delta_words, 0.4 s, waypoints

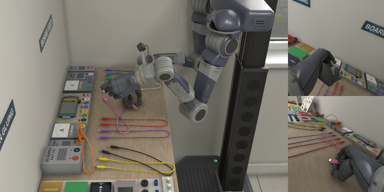R -41 999 1418, 12 89 -44, -79 -18 -59, 5, tips 18 32 107, 18 61 108, 6 43 74, -10 40 66, -21 39 60. L -126 758 1219, -52 59 62, 77 0 64, 7, tips 17 -31 107, 18 -62 108, 7 -44 74, -10 -40 66, -22 -39 60. Base. Camera 999, 0 55 84, 100 -1 0

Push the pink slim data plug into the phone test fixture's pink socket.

R up 16 tipaway 2 tipright 3 close 5t500502498i501496498m500500495r500500496l501500497 L right 0t500500500i500501500m500500499r500500500l500500499 B500500500
